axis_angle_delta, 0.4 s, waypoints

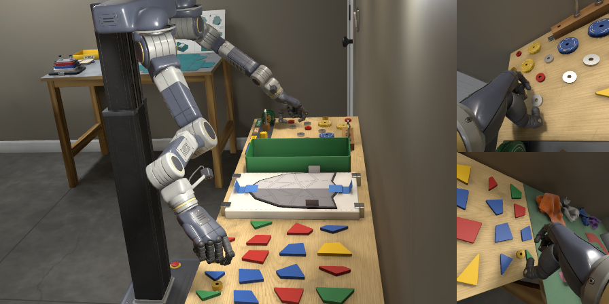R 300 -718 73, 0 0 -100, 81 -58 0, 24, tips 16 20 106, 17 74 108, 6 44 74, -10 40 66, -22 39 60. L 446 367 18, 2 -8 -100, -97 -24 0, 27, tips 16 -18 106, 16 -76 108, 7 -44 74, -10 -40 66, -21 -39 59. Base. Camera 537 -1763 775, -16 91 -38, 99 14 -8

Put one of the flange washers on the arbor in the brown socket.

right position: 0.0 0.0 0.0; rotation: 0.95 -0.29 0.11 0.1; gripper: 2.4; thumb: 0.0 0.0 0.1; index: 0.0 0.0 0.0; middle: 0.0 0.0 0.0; little: 0.0 0.0 0.0
left position: -0.2 -0.1 -0.5; rotation: 0.38 -0.42 0.82 0.2; gripper: 2.4; thumb: 0.0 -0.4 0.0; index: 0.0 0.3 0.0; middle: 0.0 0.0 0.0; ring: 0.0 0.0 0.0; little: 0.1 0.0 -0.1
base: 0.0 0.0 0.0
